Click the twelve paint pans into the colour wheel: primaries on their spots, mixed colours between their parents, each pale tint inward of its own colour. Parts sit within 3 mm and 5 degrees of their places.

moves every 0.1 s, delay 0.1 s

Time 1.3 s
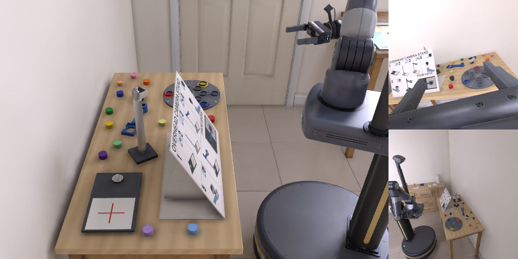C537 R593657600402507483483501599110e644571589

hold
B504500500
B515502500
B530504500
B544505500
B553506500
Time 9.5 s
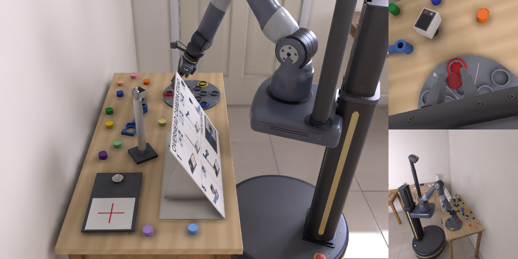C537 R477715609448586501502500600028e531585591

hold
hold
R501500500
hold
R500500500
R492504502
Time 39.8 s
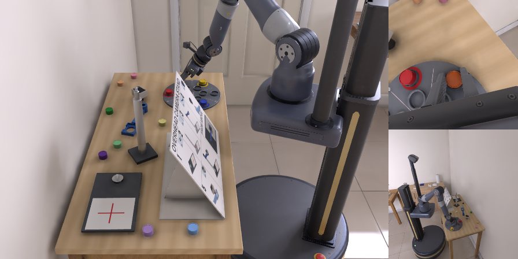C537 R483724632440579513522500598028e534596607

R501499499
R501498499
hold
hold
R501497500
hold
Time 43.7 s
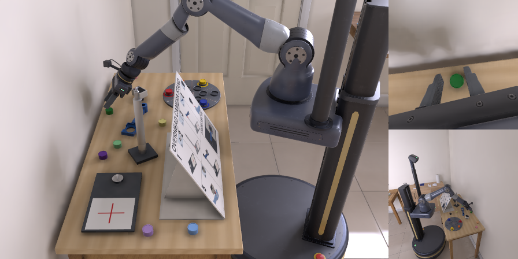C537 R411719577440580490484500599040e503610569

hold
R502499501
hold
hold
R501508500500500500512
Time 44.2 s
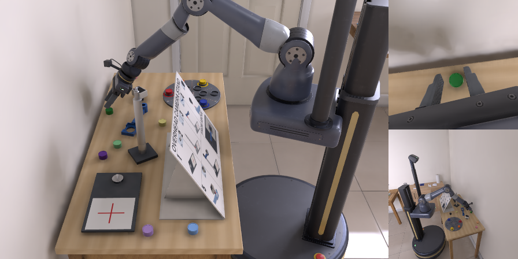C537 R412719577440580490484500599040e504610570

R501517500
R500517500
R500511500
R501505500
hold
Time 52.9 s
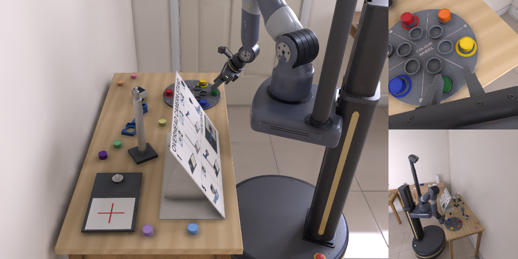C537 R521721616444579525529490595040e547591612

R501513500
R501514500
R501509500
R501499500
R499494493499500497500
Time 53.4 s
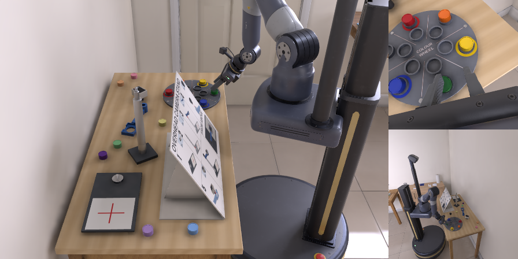C537 R521721616442578524530492595040e548592614

R495495482494500500500
R495502481492500502500
R498510490
R500511498
hold
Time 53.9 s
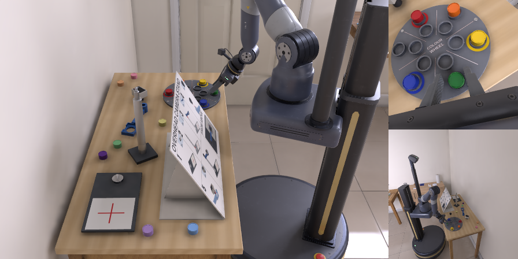C537 R519722610442580518530500596040e545592612

hold
hold
R500500499500500500460
hold
hold
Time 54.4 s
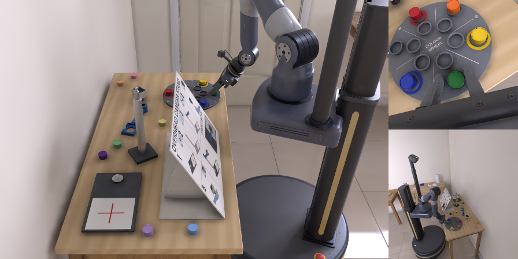C537 R519723610442580518530500596035e544593613

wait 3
R500499498
R500498498
R500497498
hold
hold
R500497498500499500512
hold
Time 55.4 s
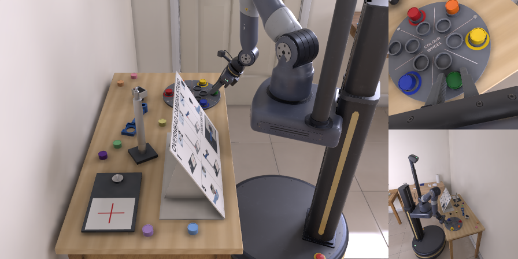C537 R519723611443580518530500595028e544593613

hold
hold
R500496500
R500488499
R494482494500496500500
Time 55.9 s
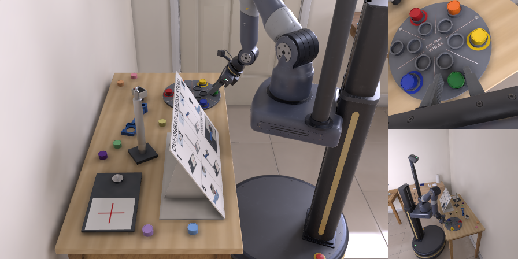C537 R519722610443580518529500596040e545592612

R482480487499489500500
R470484478499482500500
R462491471499477500500
R459496466499475500500
R456496462500474500500
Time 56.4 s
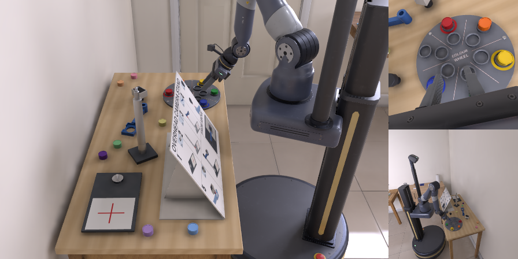C537 R507714601441580502505501600040e542582600

R455496459500475500500
R454496457500476501500
R453496456500477501500
R452495455500478501500
R453495455500480501500
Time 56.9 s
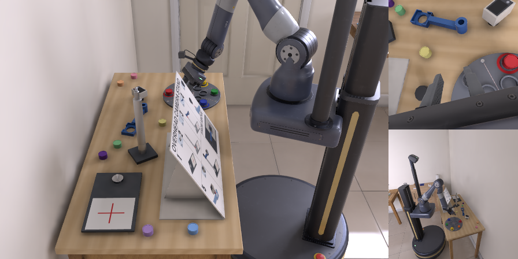C537 R482712579446581476459500591040e529582584

R453496455499482501500
R453497456499484501500
R453497456499486500500
R453498457499488500500
R453499458499490501500
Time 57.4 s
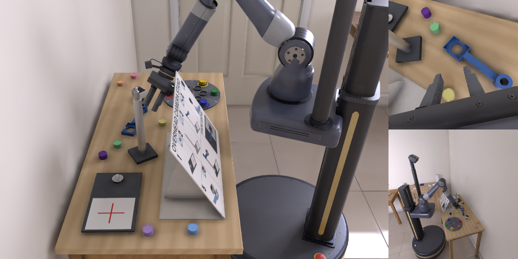C537 R455711555456580460432500573040e517587569

R452499457499492501500
R453499456499495500500
R455501456499497500500
R459502453499498500500
R468505452500500500500
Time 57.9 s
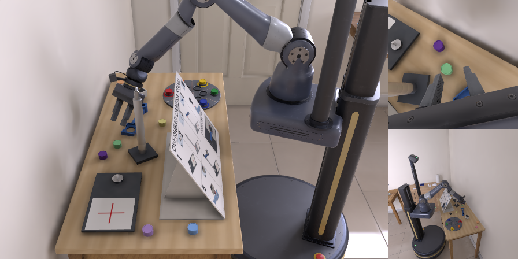C537 R428711531462580453422500563040e506600555

R480509454501502499500
R491513462501502499500
R499516472501502500500
R503513484501502500500
hold
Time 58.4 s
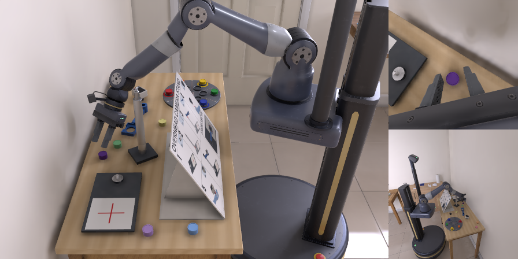C537 R418717509463582456423500564040e501611541

R501500500
hold
hold
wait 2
R502499501
hold
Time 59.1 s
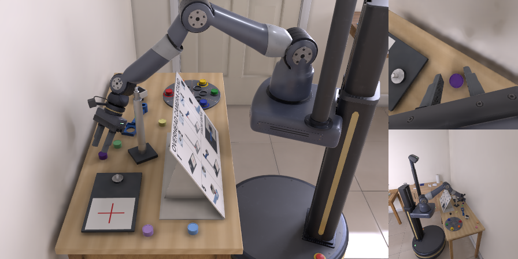C537 R418719507463582456424500565040e501612540

R502498501
hold
R501499501
R501501501500500500512
R501508501
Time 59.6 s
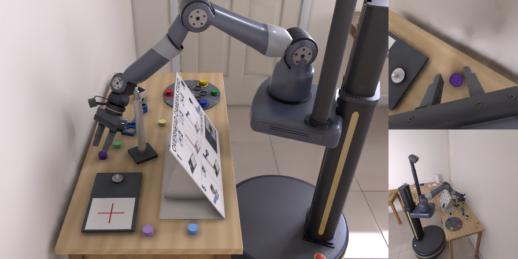C537 R419719507463582456424500565040e501611540

R501515501
R501515501
R501510501
R501505500
hold
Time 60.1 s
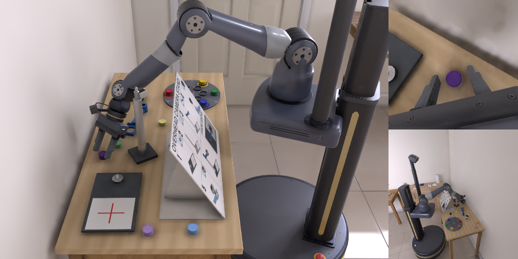C537 R419726507463582456424500565052e500616540

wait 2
R501499501500500500460
R501499501500500500460
R501499501500500500460
R501498500500500500460
R501498500500500500467
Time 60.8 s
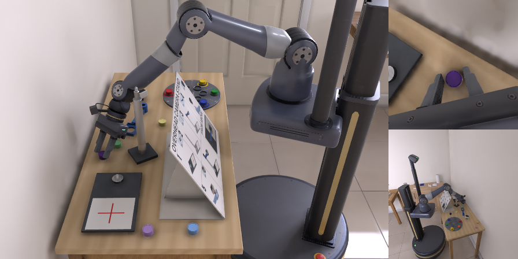C537 R419726507463582456424500565034e499616540

hold
R501495501
R501488501
R500479506
R499471515499501501500
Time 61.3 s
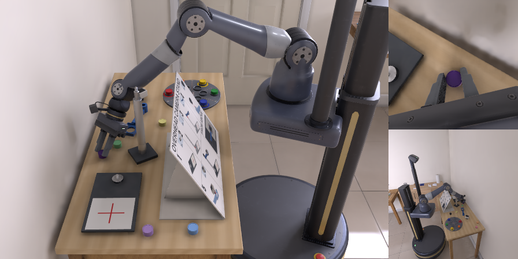C537 R419724507463582456424500565028e500615540

R502470528498502502500
R507474542497503503500
R518482549497504502500
R531491548499505501500
R541497544501506500500
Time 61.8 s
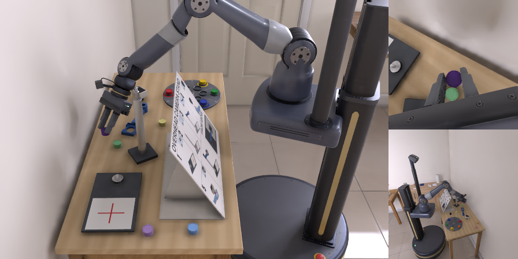C537 R422710525458579455427500569028e505602551

R545500541502507499500
R547502541502508498500
R547502541502510498500
R546501543501513498500
R545500544501515499500
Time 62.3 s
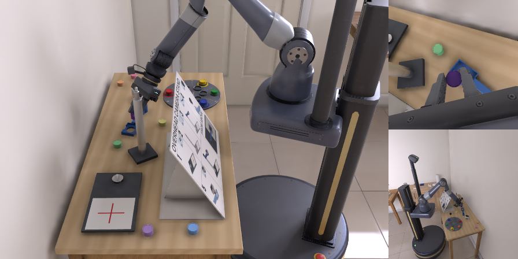C537 R446710548453580464438500579028e515589562

R544499545501516499500
R544497545501516499500
R543498543500516499500
R544499543500517500500
R541502540500517500500
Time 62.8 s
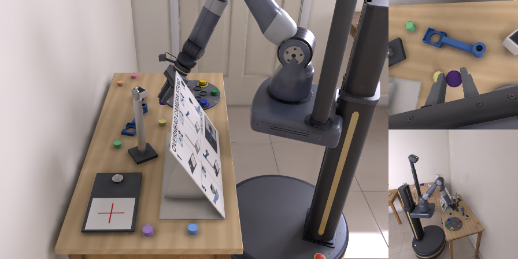C537 R470709572446582479464500593028e526581574

R536507535500515500500
R528512527500512499500
R520516519501509499500
R512514512501506499500
R505506505
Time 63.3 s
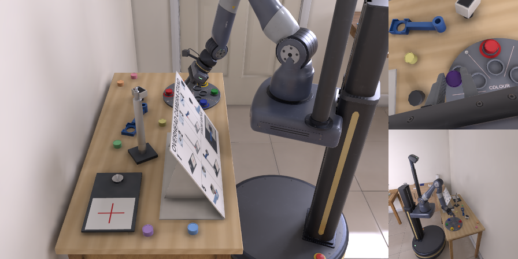C537 R488714589443582494489500599028e530582586

hold
hold
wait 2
R500500499
hold
R500500499
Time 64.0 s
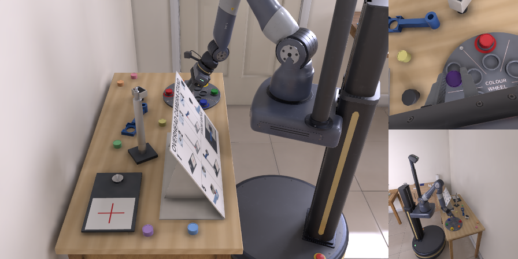C537 R489716590443582495491500600028e530583588

hold
hold
R493503499
R486507498
R486509498
R491510499
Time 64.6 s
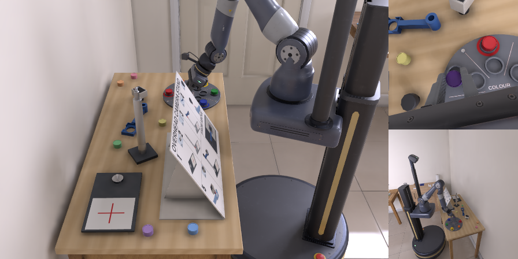C537 R486718589443582495491500600028e527585587

R495510499500500501500
R499511500
R500513501
R501516501
R500513500
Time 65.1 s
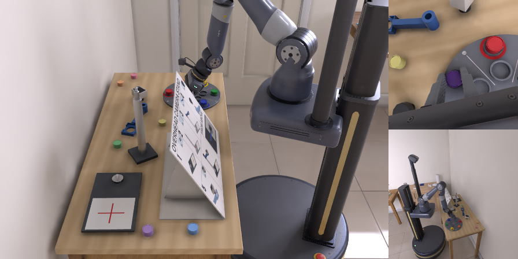C537 R483724589442582495491500600029e523591588

hold
R500505499
R500498499
R500497499
hold
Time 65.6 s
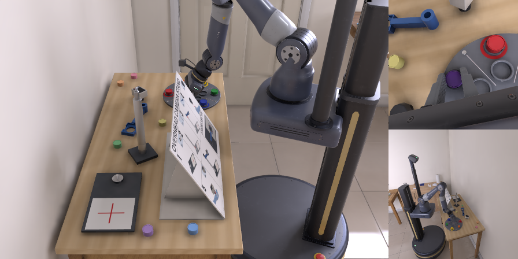C537 R483724589442582495491500600028e522592588

hold
R500497500500500500512
hold
hold
hold
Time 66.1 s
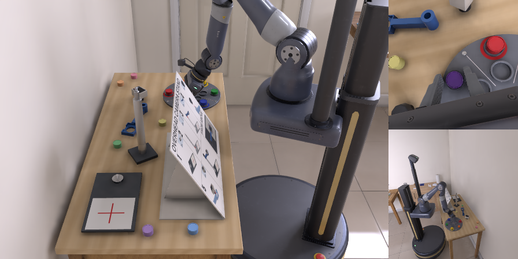C537 R483724589443582495491500600040e523591588

R501495500
R501488500
R497482505
R490480513
R482484522499501501500
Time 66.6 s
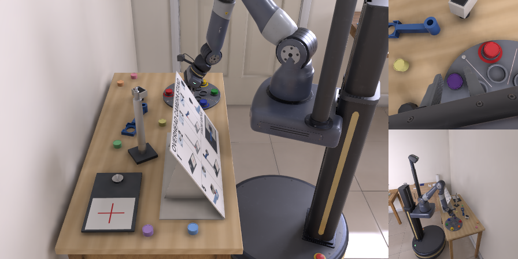C537 R482718590443582495491500600040e526587587

R477492530
R475497535500501501500
R474497535
R474497535500502501500
R474498533
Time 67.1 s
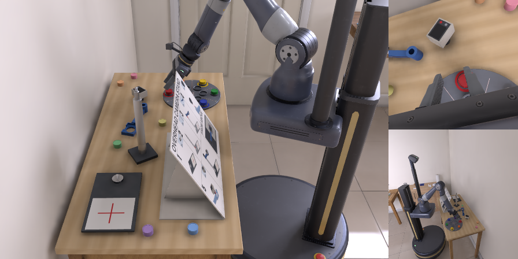C537 R468714608442581496493500600040e528587591

R473498533500502501500
R471498533500502501500
R468498534500502501500
R466497534500503501500
R465496535501505501500
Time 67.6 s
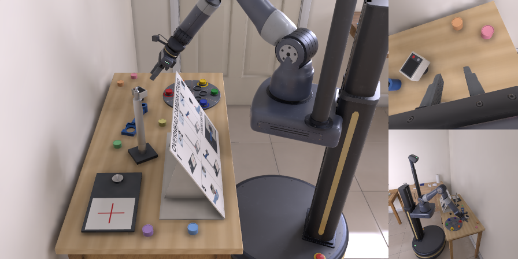C537 R452714627441580498497500600040e525596598

R465496535501505502500
R465499533501505502500
R467503531500506501500
R472508526500506500500
R480514520500506499500
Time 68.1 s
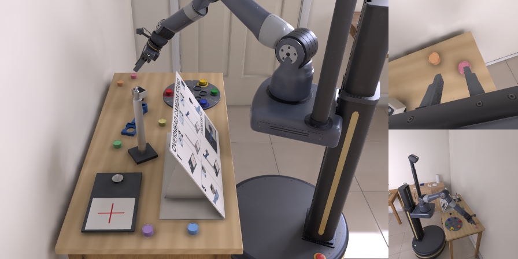C537 R433715646439579504507500600040e519610603

R488513512
R495506505500502500500
hold
hold
hold
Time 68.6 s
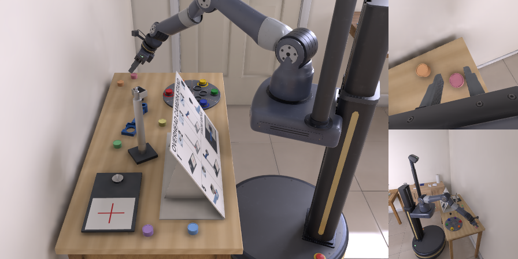C537 R428719650441580507512500599040e516620604

R501509500500500500512
R501517500
R501516500
R501510500500500501500
hold
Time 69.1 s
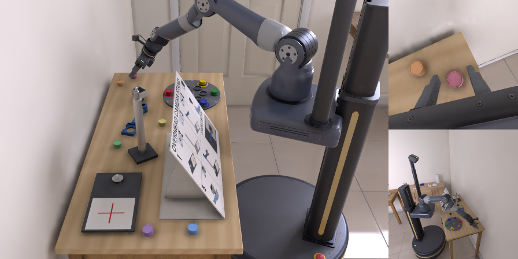C537 R428725650441580507512500599052e515624605

R501501499
hold
hold
R501499500500500500460
R501499500500500500460
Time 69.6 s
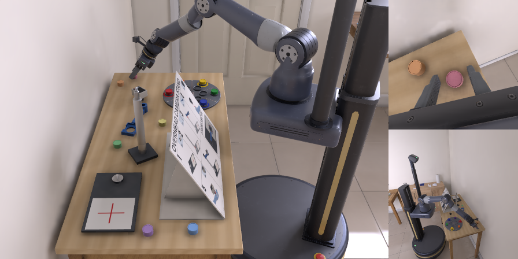C537 R428726650440580507512500599052e515625605

R501499500500500500460
R501499500500500500460
hold
hold
R501498500
R501491499
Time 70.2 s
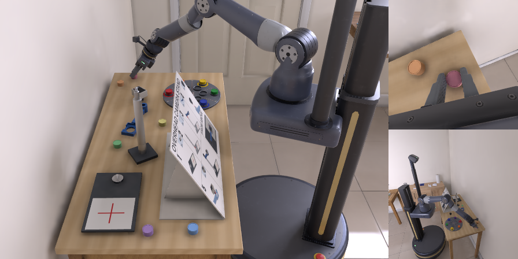C537 R428726650440580507512500599028e515625605

R502483498
R508475494500498501500
R516471489500496501500
R524475484500495501500
R529483480500495501500
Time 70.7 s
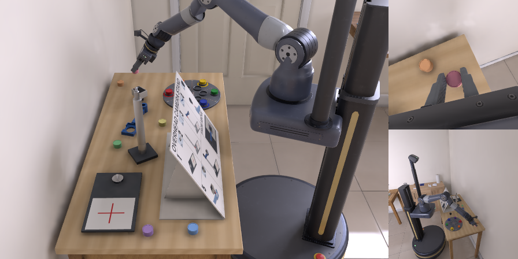C537 R432716648439579506509500600028e518615604

R533491478500495501500
R534497477500496501500
R535501476500497500500
R536503475500498499500
R538502475
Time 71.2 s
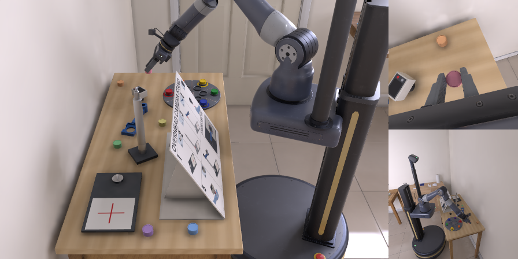C537 R449712636438578501501500600028e525599601

R539501474499499499500
R539498475
R538495476500501499500
R538495477500502500500
R536497478500502500500
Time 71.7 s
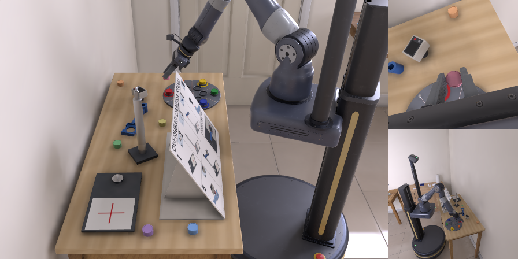C537 R470712622439579500501500600028e532588598

R533501480500503500500
R529505482500503499500
R523511486500503499500
R517514490501503499500
R510510495
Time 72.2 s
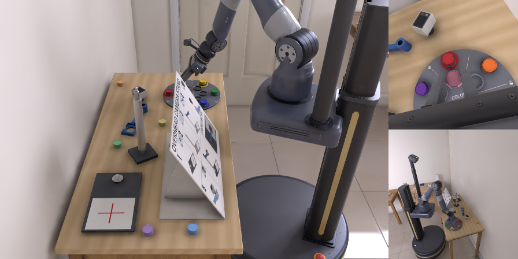C537 R487714611440580504506500600028e536584596

hold
hold
hold
R492503500
R484507500
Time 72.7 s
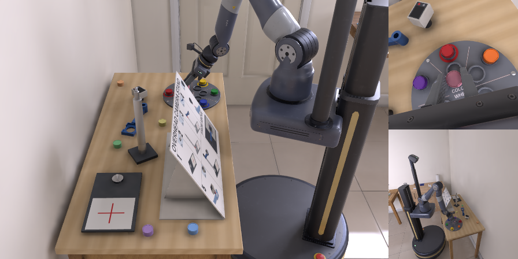C537 R489716610440580505508500600028e535586597

R485510500
R491511501
R496510501
R499510500
R500513500
